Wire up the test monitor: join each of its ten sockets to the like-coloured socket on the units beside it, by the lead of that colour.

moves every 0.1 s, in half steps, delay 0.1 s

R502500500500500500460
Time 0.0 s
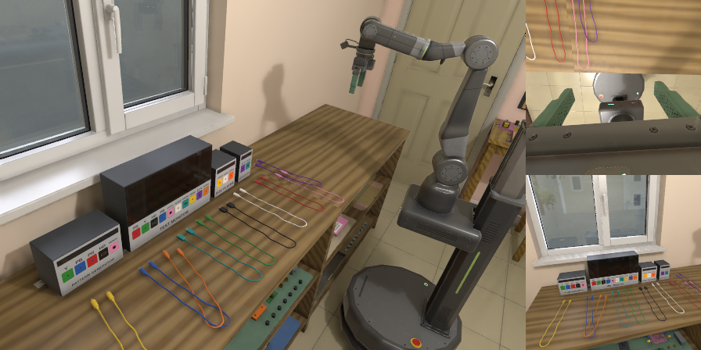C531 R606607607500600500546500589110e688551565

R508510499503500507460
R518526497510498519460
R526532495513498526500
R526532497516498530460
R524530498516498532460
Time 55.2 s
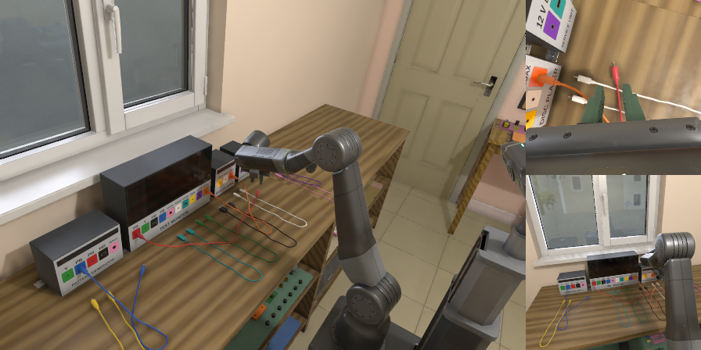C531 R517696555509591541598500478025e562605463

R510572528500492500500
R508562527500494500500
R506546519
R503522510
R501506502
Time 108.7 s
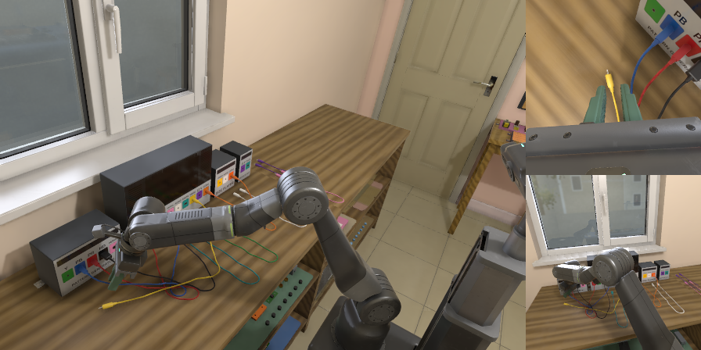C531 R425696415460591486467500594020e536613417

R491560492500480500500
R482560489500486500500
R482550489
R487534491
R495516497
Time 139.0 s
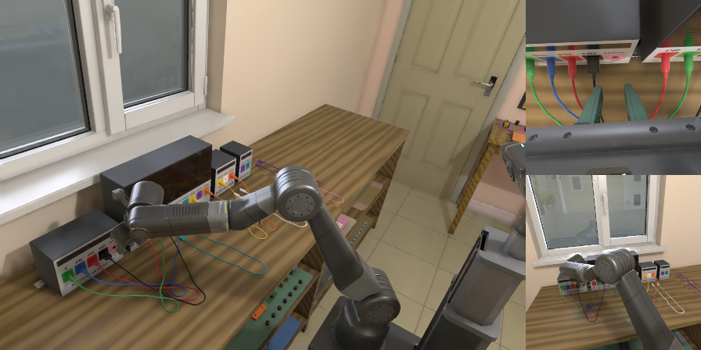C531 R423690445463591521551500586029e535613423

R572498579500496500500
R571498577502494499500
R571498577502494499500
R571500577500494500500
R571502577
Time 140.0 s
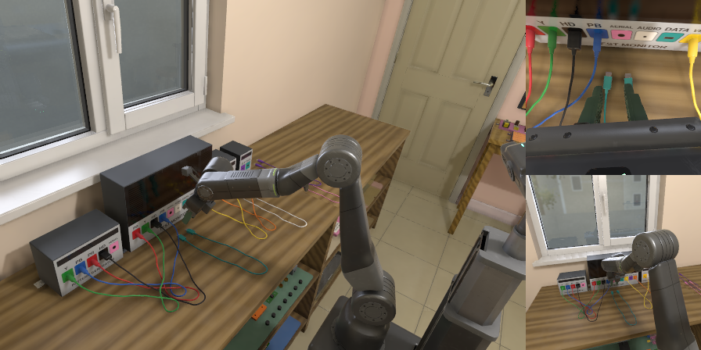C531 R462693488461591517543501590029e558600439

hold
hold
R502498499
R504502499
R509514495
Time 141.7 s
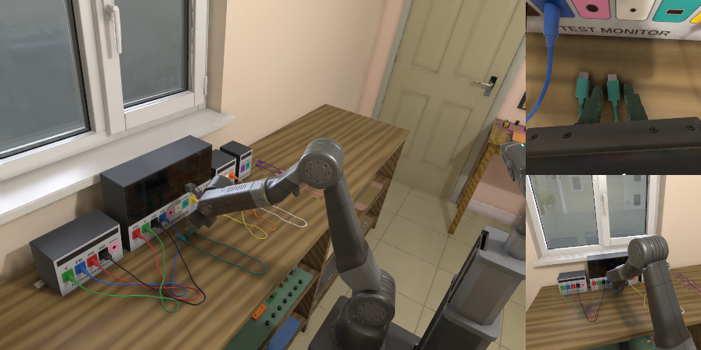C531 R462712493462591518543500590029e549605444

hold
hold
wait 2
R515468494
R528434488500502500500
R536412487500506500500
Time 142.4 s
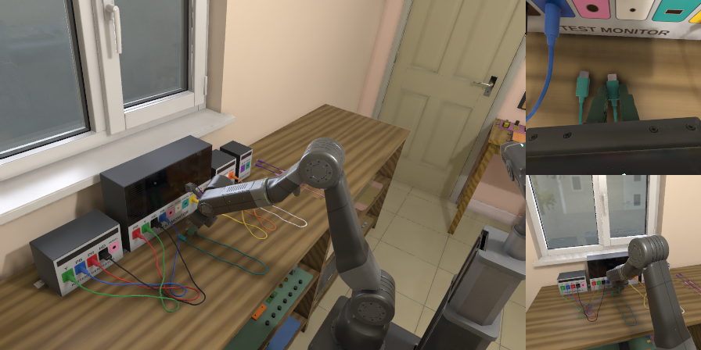C531 R463710493462591518543500590015e551604443

R534412496500510500500
R518430520500512500500
R498456549500512500500
R477490571500512500500
R465514579500512500500
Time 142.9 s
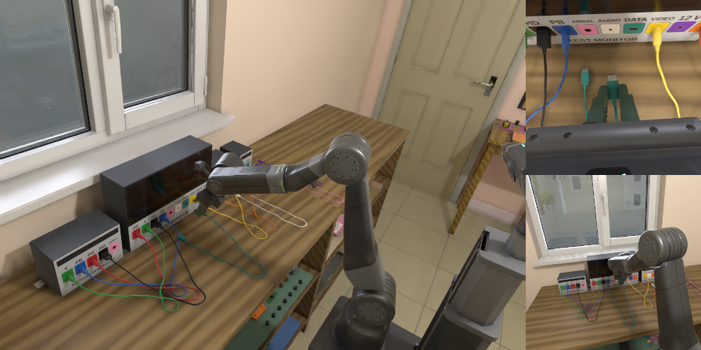C531 R469691496464591522551500586015e562599440

R463534563500508500500
R468542539
R480528516
hold
hold
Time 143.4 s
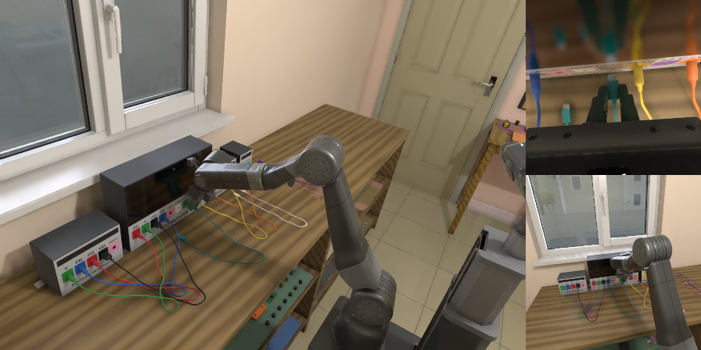C531 R460698510466591523556500583015e549606449

hold
R496498501
R491498505
R488498508
R488498508
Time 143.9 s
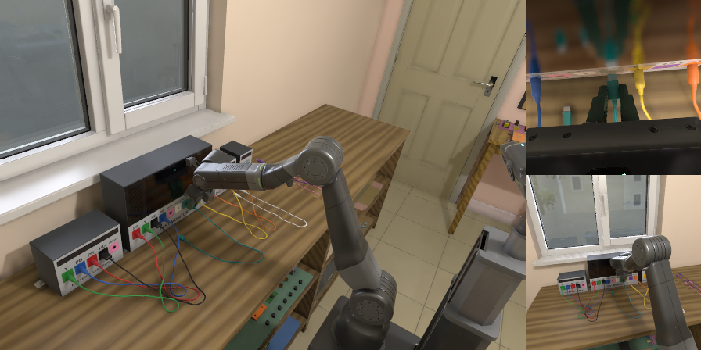C531 R459698511465591523556500583015e549607449

hold
R495498504
hold
hold
R490498507
R484498511
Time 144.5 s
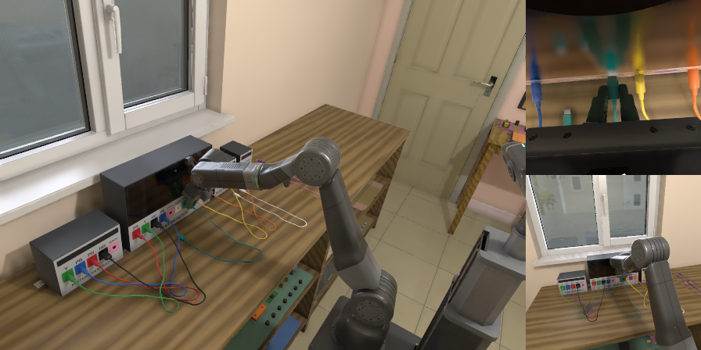C531 R458698511466591523556500583015e547608450

R483498511
R481498514
R481498514
hold
hold
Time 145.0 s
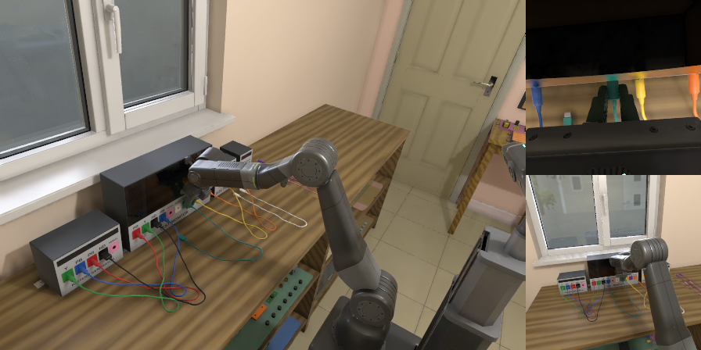C531 R457698512467592522556500583015e546609451

R497498503
R503498497
R505498496
R505498496
hold
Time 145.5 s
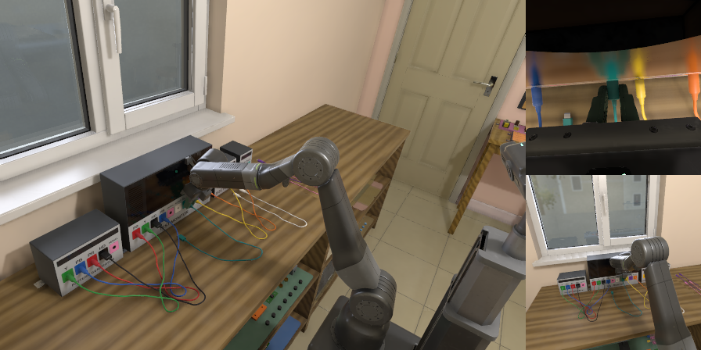C531 R457698512465591524556500583015e547608450

hold
R502498499
hold
hold
hold
R503498497500500500511
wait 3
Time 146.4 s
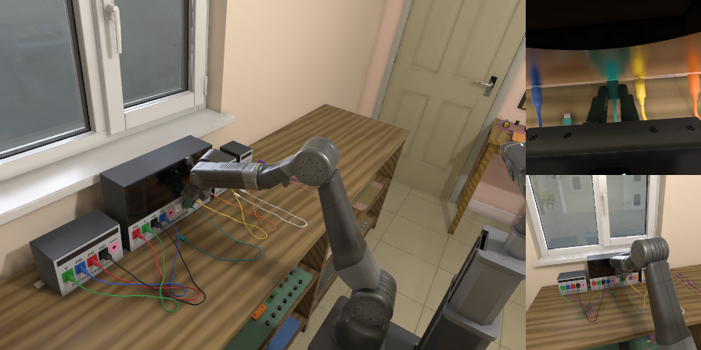C531 R457698512465591524556500583015e547608450

hold
hold
R505490496
R514472483
R520462463500500500503
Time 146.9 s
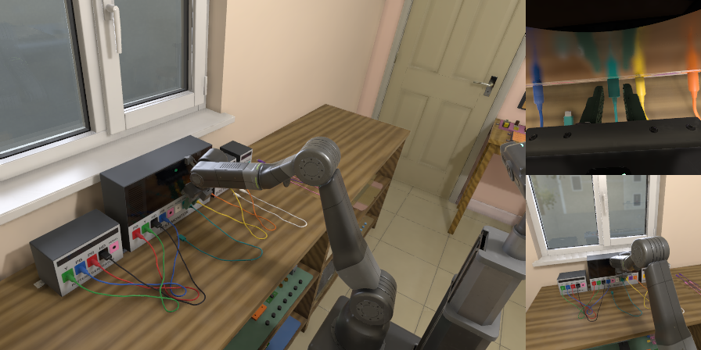C531 R457697511465591524556500583026e547607449

R516468441
R507486425
R501504412500502500500
R498514411
R497514420
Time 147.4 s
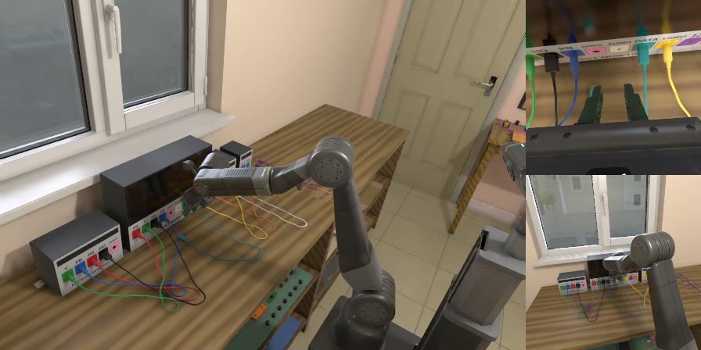C531 R460693493465591524557500582029e554602441

R498510438
R501504468
hold
hold
hold
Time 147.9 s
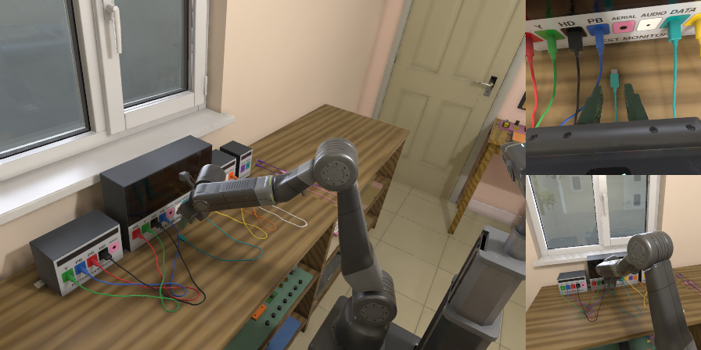C531 R459695482465591524557500582029e555601436

R508514493500502500494
R512534490500504500500
R500554500500506500500
R486566515500506500500
R480562518500504500500
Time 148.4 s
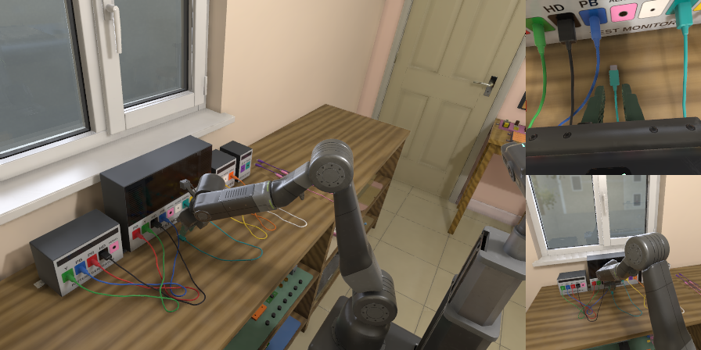C531 R459704482467591525560500580023e553602436

R485546513
R493522506
hold
hold
R502498499501500502477
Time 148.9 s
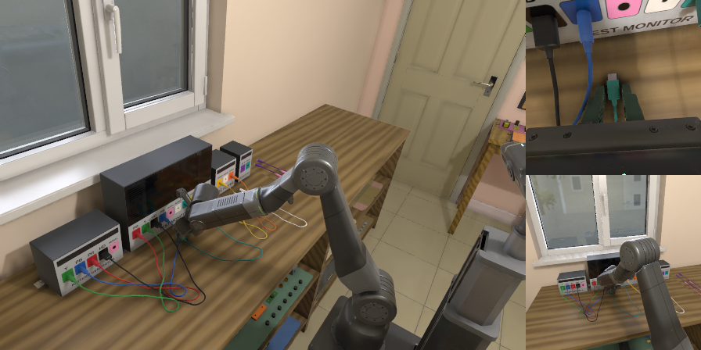C531 R456712484467591526560500580023e545607438

hold
hold
hold
hold
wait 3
R512468492
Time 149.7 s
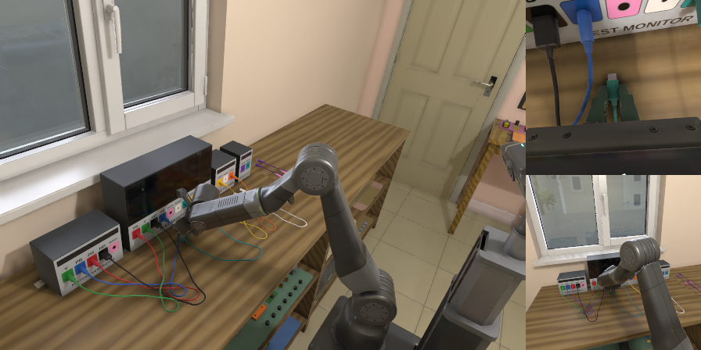C531 R456712484466590526560500580015e545607438

R525436484
R538414480
R546412486
R558428512
R566452541499498498500
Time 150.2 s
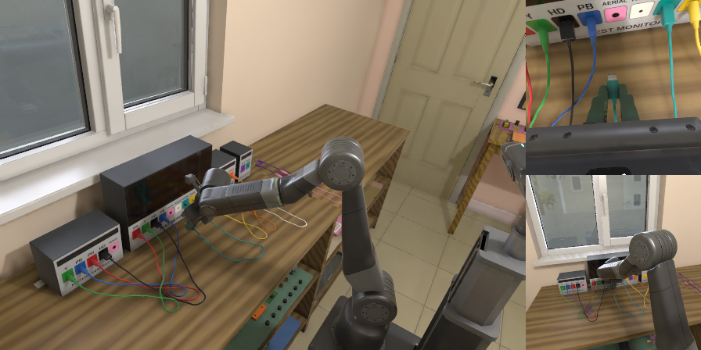C531 R465694481466590526560500580015e558599434

R573476564
R577490577
R579498583500500500500
R577498583
R573498585500498500500
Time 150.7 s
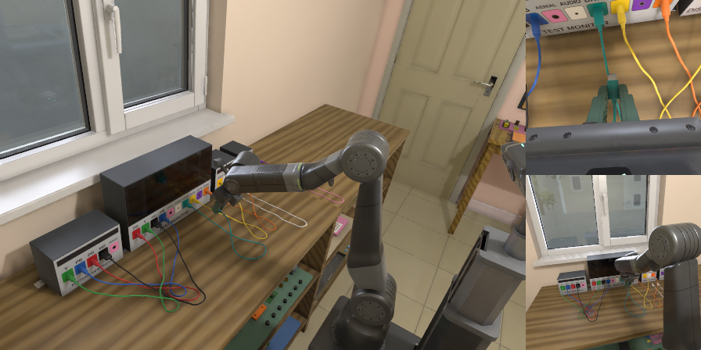C531 R483690498466591525559500580015e572595438

R570498588
R565500591502498499500
R560504595
R553506599
R547506601
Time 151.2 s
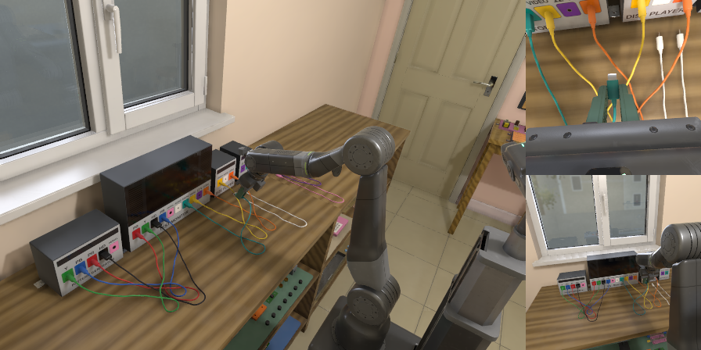C531 R502690525465591524558500582015e576595446

R541506603500498500500
R537508604
R533510605
R528510607502500499500
R525510605502498499500
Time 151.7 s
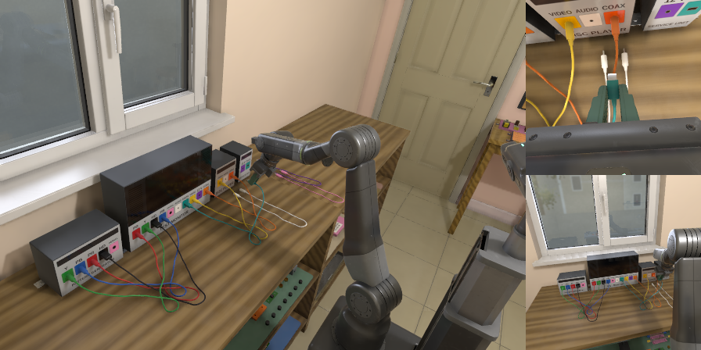C531 R512692551465591523557501582015e572601462

R523510606
R519512607
R510514603
R490514584
R474514560
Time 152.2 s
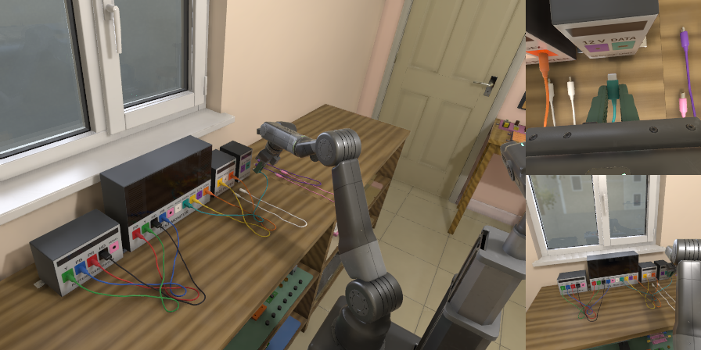C531 R517697583465591523556500583015e568613484

R479506529
hold
hold
R501498498
hold
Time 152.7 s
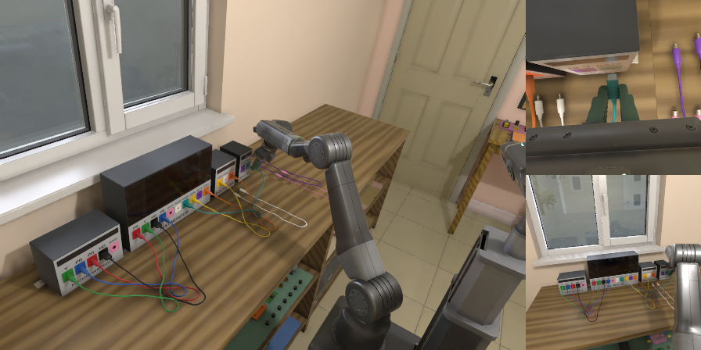C531 R513698589465591524556500583015e564620490

hold
R499498496
hold
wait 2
R494496500
R489494503
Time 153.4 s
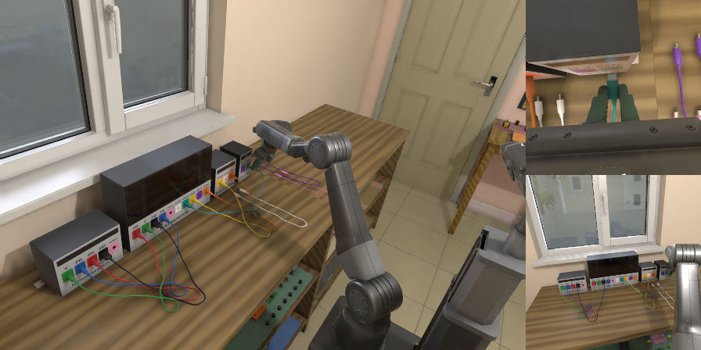C531 R513699589465591524556500583015e564620490

R487496506
R488498508
hold
R494498502
hold
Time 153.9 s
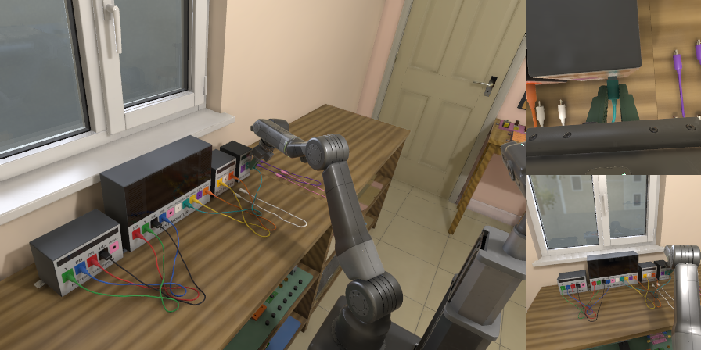C531 R511698590465591523556500583015e563622492

hold
R490498503
R485498506
R484498509
R484498509
hold
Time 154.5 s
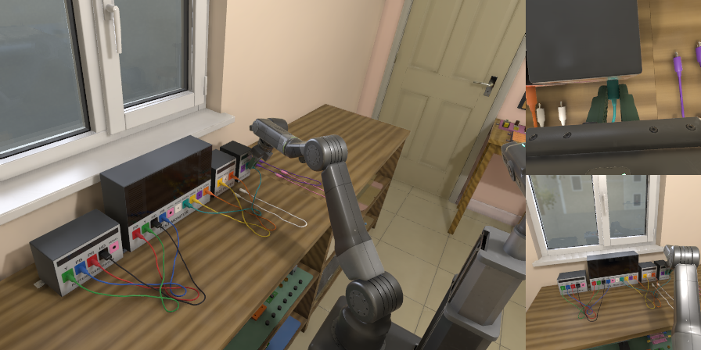C531 R510698591466591523556500583015e562623493

hold
R496498499
R503498495
R505498494
hold
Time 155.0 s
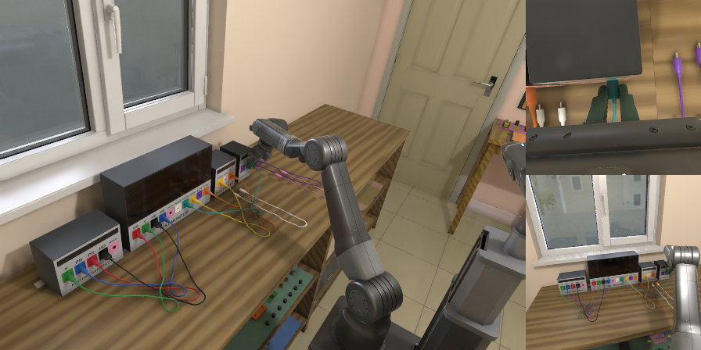C531 R510698591465591524556500583015e562622492

hold
R502498493500498500511
hold
hold
hold
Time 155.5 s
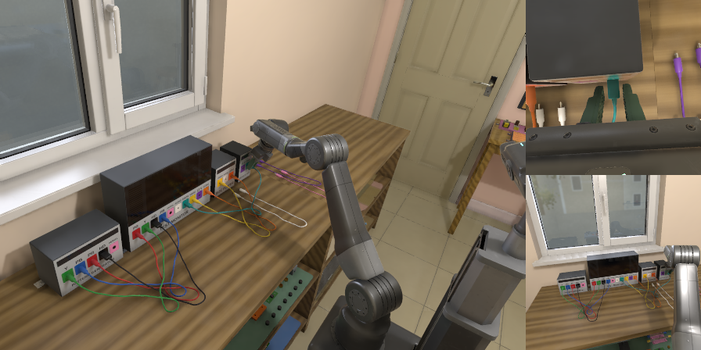C531 R510698590464590524556500583026e562622492

R504486493
R509466481
R507456460500502500500
R498462438
R485478421500502500500
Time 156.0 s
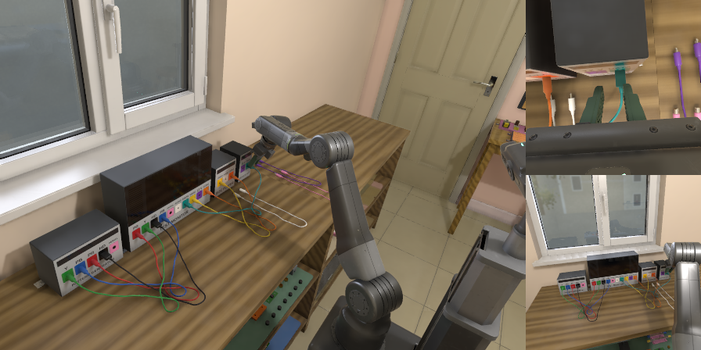C531 R511692585465590524556500583026e564617487

R476494413500504500500
R469506409
R469514409499504498500
R471518417
R476520428500502500500
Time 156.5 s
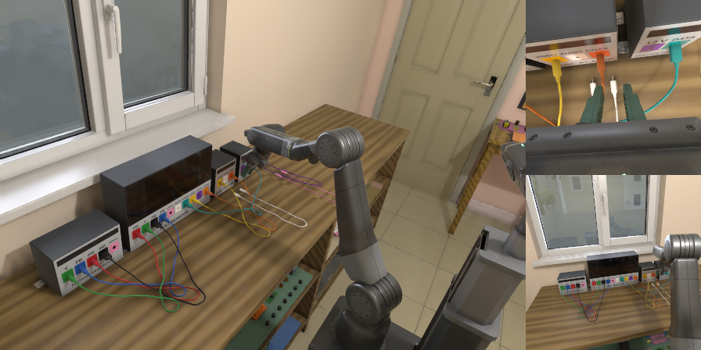C531 R504692561466591525559500581026e565607471

R485514450
R493504477
hold
R502500499
hold
